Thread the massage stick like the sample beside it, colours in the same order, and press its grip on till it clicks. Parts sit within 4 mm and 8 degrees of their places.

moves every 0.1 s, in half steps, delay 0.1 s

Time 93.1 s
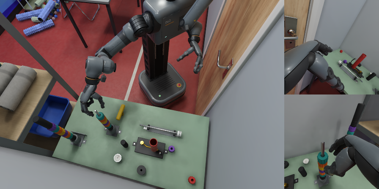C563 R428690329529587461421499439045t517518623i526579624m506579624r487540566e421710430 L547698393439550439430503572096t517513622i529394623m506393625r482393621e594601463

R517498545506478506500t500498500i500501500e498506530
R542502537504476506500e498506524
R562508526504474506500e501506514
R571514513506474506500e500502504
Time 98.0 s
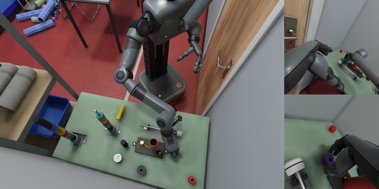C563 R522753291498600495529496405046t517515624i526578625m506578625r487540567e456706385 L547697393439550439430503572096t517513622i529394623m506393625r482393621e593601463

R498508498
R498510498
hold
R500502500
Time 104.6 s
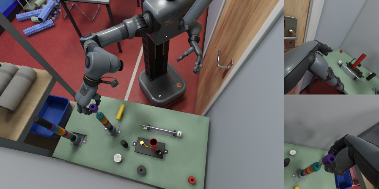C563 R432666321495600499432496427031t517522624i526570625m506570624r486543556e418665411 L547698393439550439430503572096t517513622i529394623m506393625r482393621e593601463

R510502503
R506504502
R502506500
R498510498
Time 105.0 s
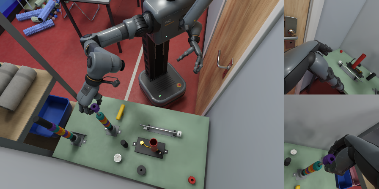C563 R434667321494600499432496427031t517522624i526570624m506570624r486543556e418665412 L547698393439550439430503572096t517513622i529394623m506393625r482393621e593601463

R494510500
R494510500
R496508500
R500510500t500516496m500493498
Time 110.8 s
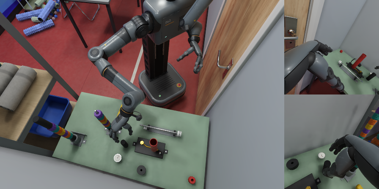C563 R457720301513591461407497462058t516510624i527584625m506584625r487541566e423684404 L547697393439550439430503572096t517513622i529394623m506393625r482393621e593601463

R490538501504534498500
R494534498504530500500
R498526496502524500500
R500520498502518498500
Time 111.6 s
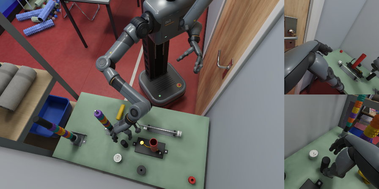C563 R454732300501592461400499496058t516510624i527584625m506584625r487541566e432694397 L547698393439550439430503572096t517513622i529394623m506393625r482393621e593601463

hold
hold
hold
R502498500
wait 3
R498516498e500498498
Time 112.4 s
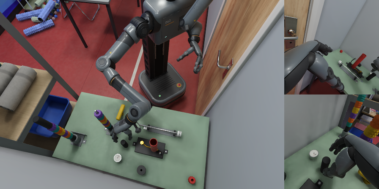C563 R455731300501592461400499496058t516510624i527584625m506584625r487541566e432694397 L547698393439550439430503572096t517513622i529394623m506393625r482393621e594601463

R496532494t500503500i500498500m500497500
R497538490t500505500i500495500m500495500
R499540490
R501536492i500499500m500499500
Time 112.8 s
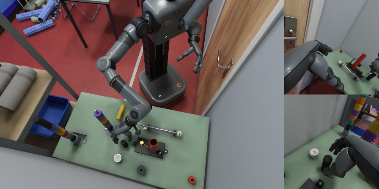C563 R454737299501592461400499496053t516512624i527582625m506581625r487541566e432695397 L547697393439550439430503572096t517513622i529394624m506393625r482393621e594601463

R500524494t501507499i500497499m500496499r500500499
R502512498t500501500i500499500m500498500r500499500
Rt501507499i500495499m500496499r500500499
Rt500498500i500500501m500501500r500500501
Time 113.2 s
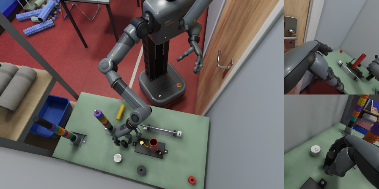C563 R454743297501592461400499496044t517517623i526578624m506577624r487540566e434698396 L547697393439550439430503572096t517513622i529394624m506393625r482393621e594601463

Ri500501500m500502500
R498500502t500500501i500498501m500498501
Rt500504501i500495500m500496501
Rm500495500
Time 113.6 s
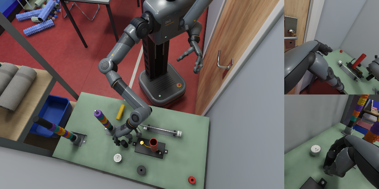C563 R454743297501592461400499496042t517517624i526577625m506576625r487540567e434698396 L547698393439550439430503572096t517513622i529394623m506393625r482393621e594601463

R500498500t500505500i499494500m500494500
Rt500505500i499494500m500494500
Rt500505500i499494500m500495500
Rt500505500i499494500m500494500
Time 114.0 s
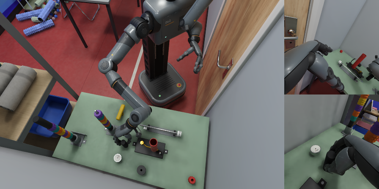C563 R454743297501592461400499496031t517523624i526570625m506570625r487540567e434698396 L547698393439550439430503572096t517513622i529394623m506393625r482393621e594601463

Rt500505500i499494500m500494500
Rt500500499i500499500m500494500
Rt500505499i500496499m500498499
Rt501513497i499493498m500496498r500500498
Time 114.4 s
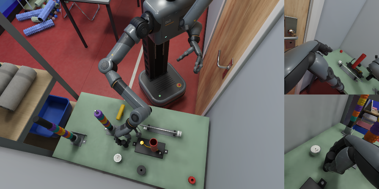C563 R454743297501592461400499496025t517524624i525566625m506564625r487540567e434698396 L547697393439550439430503572096t517513622i529394624m506393625r482393621e594601463

R502500500t501517496i499491498m500495497r500500497
R502498500
R498486500500496500500t502516496i499490497m500494497r500500497
R498470502500490500500t502515496r500500497
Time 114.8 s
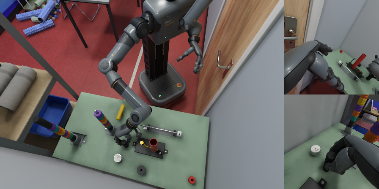C563 R454743297501592461400499496022t516526624i525566625m506564625r487541564e434698396 L547698393439550439430503572096t517513622i529394624m506393625r482393621e594601463

R502448504500482500500r500500497
R507430508500476498500e469454514
R511412513500472500500m500494498r500500497
R515404517500472500500
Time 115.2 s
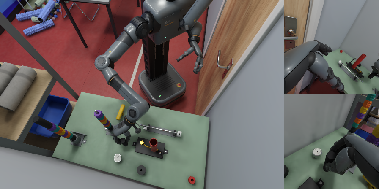C563 R455730299508592461402500481022t516526624i525565625m506564624r487541561e427688400 L547697393439550439430503572096t517513622i529394623m506393625r482393621e594601463

R515400517502472500500t503518496m500493498r500501497
R515400517502472500500t503520495i499489497m500492497
R513400519500476500500t503521494i499488497m500491497e483460517
R507400518500478500500r500501499e485470519
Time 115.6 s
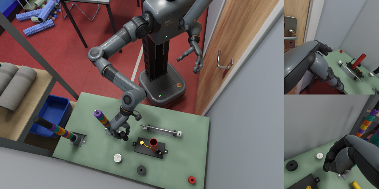C563 R458711302514592464407500462022t517526624i525565625m506564625r487541558e423681403 L547698393439550439430503572096t517513622i529394624m506393625r482393621e594601463

R499400518500480500500i499488496e489482515
R491400517500482500500r500501499
R481402517500484500500
R473402518500488500500
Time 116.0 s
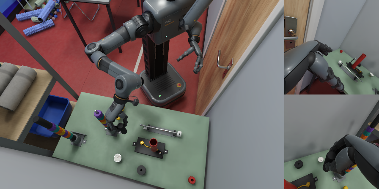C563 R459689306520592466414499448021t517527624i525565625m506564625r486542557e421676406 L547698393439550439430503572096t517513622i529394624m506393625r482393621e594601463

R465406520500490500500
R459410521500490500500
R452416525
R444422530500496500500
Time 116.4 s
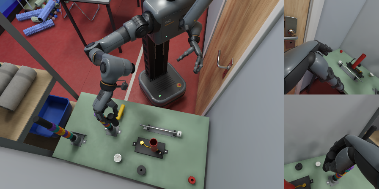C563 R450666311523592468420500440021t517527624i525565625m506564625r486543556e420675406 L547698393439550439430503572096t517513622i529394623m506393625r482393621e593601463

R440432534
R438446536e496498506
R446466533e493502512
R456486525
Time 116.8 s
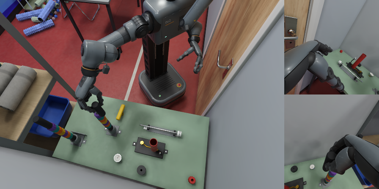C563 R438653318524592468420500439021t517527624i525565625m506564625r486543556e420675407 L547698393439550439430503572096t517513622i529394623m506393625r482393621e594601463

R473506514
R488520503
hold
R500504500502502500500
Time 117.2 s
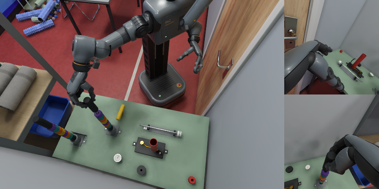C563 R431654321524592468420500439021t517527624i525565625m506564625r486543556e419678409 L547697393439550439430503572096t517513622i529394624m506393625r482393621e594601463

R502500502
hold
hold
R500502500500500502500
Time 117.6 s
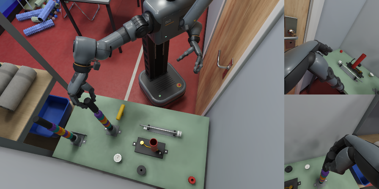C563 R432654321523592469420500440022t517526624i525566625m506564625r486543556e419678409 L547697393439550439430503572096t517513622i529394624m506393625r482393621e594601463

R498506502502500504500
R498508502
R500510500502500502500
R500510498
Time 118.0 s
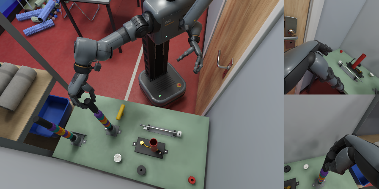C563 R431656321522593470420499440022t517526624i525566625m506564625r486543556e419679409 L547698393439550439430503572096t517513622i529394624m506393625r482393621e593601463

R498510498
R498510500
R500510502
hold
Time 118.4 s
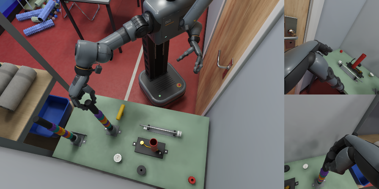C563 R431658321521593470420499440022t517526624i525566625m506564625r486543556e419680410 L547698393439550439430503572096t517513622i529394624m506393625r482393621e593601463

R500502500
hold
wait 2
R502502502t505536485i498480493m500484492r500500501
R502506502t509552470i498470487m500475486
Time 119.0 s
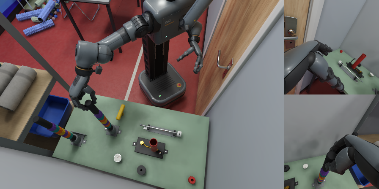C563 R431659321521593470420499440022t517526624i525566625m506564625r486543556e419681410 L547698393439550439430503572096t517513622i529394623m506393625r482393621e594601463

R500508500t509554466i497468485m500473484
R500508500i497467485m500472484
R500510500t510553466m500471483r500500499
R502510500
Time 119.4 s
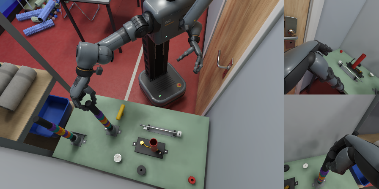C563 R431661321521593470420499440020t515529623i525566625m506565625r486543557e419682410 L547698393439550439430503572096t517513622i529394623m506393625r482393621e594601463

R502508500
R502508500
R500510500
R500510500
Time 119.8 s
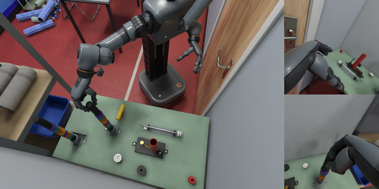C563 R431663321521593470420499440020t515529623i525566625m506565625r486543556e419684411 L547698393439550439430503572096t517513622i529394624m506393625r482393621e594601463

R500512500
R500516498
R500520496
R498524496
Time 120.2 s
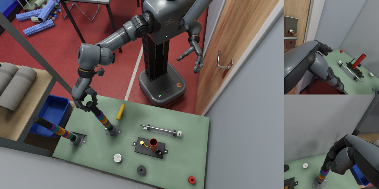C563 R431663322521593469420498440020t515529623i525566625m506565625r486543556e419685411 L547697394439550439430503572096t517513622i529394623m506393625r482393621e593601463

R498526496
R498528496
R498530494
R499532492
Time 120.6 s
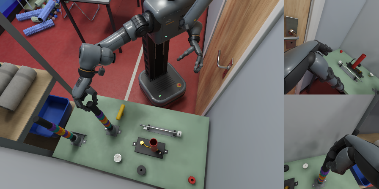C563 R431663322520593468420497440020t516529623i525566625m506565625r486543556e419686412 L547697394439550439430503572096t517513622i529394623m506393625r482393621e593601463

R499536492
R497536492
R497538492
R497542492
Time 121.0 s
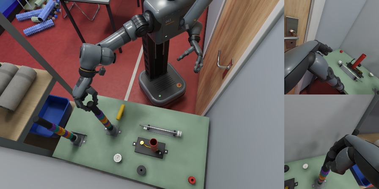C563 R432664322520592468420496440020t516529623i525566625m506565625r486543556e419686412 L547697394439550439430503572096t517513622i529394624m506393625r482393621e593601463

R497544492
R497546490
R497548490
R495550490
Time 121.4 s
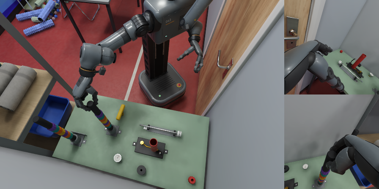C563 R432664322520592467420496440020t516529623i525567625m506565625r486543556e419687412 L547697394439550439430503572096t517513622i529394623m506393625r482393621e593601463

R495508490502500500500
hold
R497510492500500498500
hold
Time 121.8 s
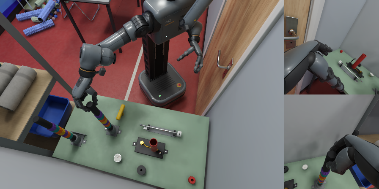C563 R431664321520592467420495440020t516530623i525567626m506565625r486543556e419686412 L547698393439550439430503572096t517513622i529394624m506393625r482393621e594601463

hold
hold
hold
R498500496
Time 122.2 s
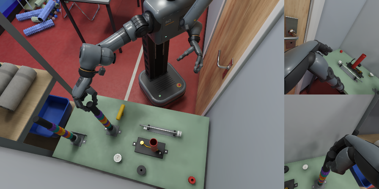C563 R431664321520592467420496440020t516529623i525567626m506565625r486543556e419687412 L547697393439550439430503572096t517513622i529394623m506393625r482393621e594601463

R498490498
R500490498
R502490502
R502492504
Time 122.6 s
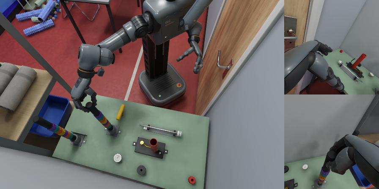C563 R431663321520593468420497440020t515529623i525567626m506565625r486543556e419685411 L547698393439551439430503572096t517513622i529394624m506393625r482393621e594601463

hold
hold
R500500500
R500502500t507543478i498474489m500477488
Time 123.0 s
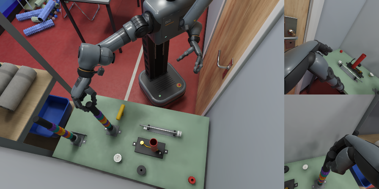C563 R431662321520592468420496440020t515530623i525567626m506565625r486543556e419685411 L547697393439550439430503572096t517513622i529394623m506393625r482393621e594601463

R502502502t502516496i499491498m500492497
Rt500499500i500501500m500501500
Rt500499500i500501500
Rt500499500i500502500m500502500
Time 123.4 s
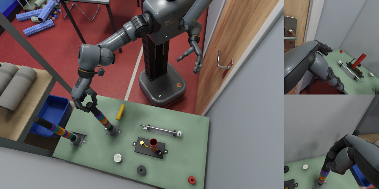C563 R431663321520592468420497440022t515528623i525568626m506566626r486543556e419686411 L547697393439550439430503572096t517513622i529394623m506393625r482393621e594601463

Rt500499500i500502500m500502500
Rt501495499i500504499m500505499r500499502
Rt502490499i501508499m500509499r500499505
Rt501492500i501505499m500507499r500497506
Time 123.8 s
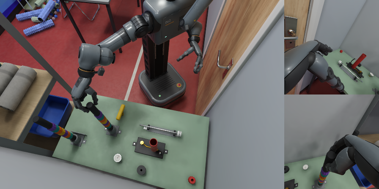C563 R431663321520592467420496440028t515525623i526571626m506569625r486542557e419686411 L547697393439550439430503572096t517513622i529394623m506393625r482393621e594601463

Rt501496501m500503500r500498506
R498500502t500498501i500501500m500502500r500499505
R491498511500496500500t501494500i501507500m500507500r500500504
R482496525500490500500t500488500i501512500m500512500
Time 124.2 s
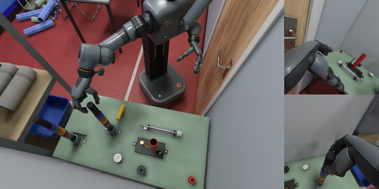C563 R431663321520592467420496440042t516517624i526576625m506576625r487540564e419686411 L547697393439550439430503572096t517513622i529394623m506393625r482393621e594601463

R471492542500484500500t500485500i501515500m500515500e492520526
R466490556500480500500i501510500e483514543
R480492563500480500500e481510549
R498492562500480500500e481506551
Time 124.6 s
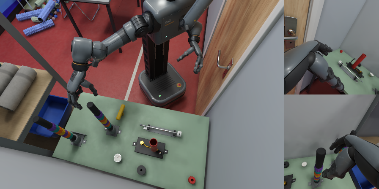C563 R425661330524592469427496432071t516503624i528591625m506591625r487540566e417689417 L547698393439550439430503572096t517513622i529394624m506393625r482393621e594601463

R528496556500476500500e483500549
R557500548500474500500e485496545
R578506531500472500500e485486539
R589510512502470498500e491486517
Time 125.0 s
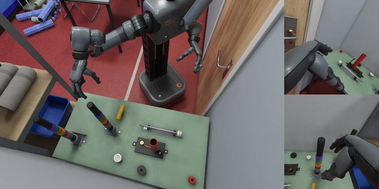C563 R431661342528592473440495420075t516501624i528592625m506593625r487540566e413690428 L547697393439550439430503572096t517513622i529394623m506393625r482393621e594601463

R595514492502468498500e498490494
R596516476500468498500
R594520468500468498500
R594522466500468498500
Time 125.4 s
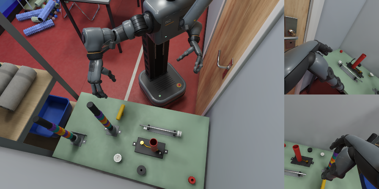C563 R451664342534592481460496408075t516501624i528592625m506593625r487540566e412687428 L547697393439550439430503572096t517513622i529394623m506393625r482393621e594601463

R592524468498466498500
R592526472498466500500
R583524483498470500500
R574518497500474498500
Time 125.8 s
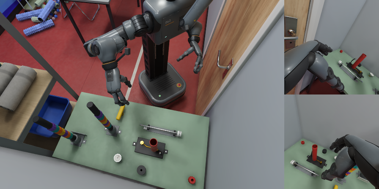C563 R471669336538592491485496401075t516501624i528592625m506593625r487540566e414684422 L547697393439550439430503572096t517513622i529394623m506393625r482393621e593601463

R556512506500480498500
R538506506498488498500
R518502503498494498500
hold
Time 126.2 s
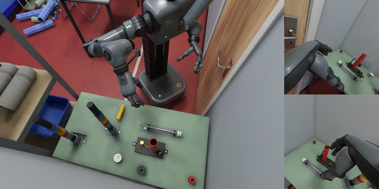C563 R484672336539592496500496400075t516501624i528592625m506593625r487540566e415682419 L547698393439550439430503572096t517513622i529394624m506393625r482393621e593601463

R500500500
hold
hold
hold
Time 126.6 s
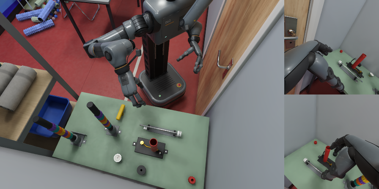C563 R485672336540592496501496400075t516501624i528592625m506593625r487540566e415682419 L547698393439550439430503572096t517513622i529394623m506393625r482393621e593601463

hold
hold
hold
hold
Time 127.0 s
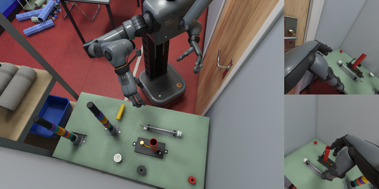C563 R485672336540592496501496400075t516501624i528592625m506593625r487540566e415682419 L547698393439550439430503572096t517513622i529394623m506393625r482393621e594601463

done
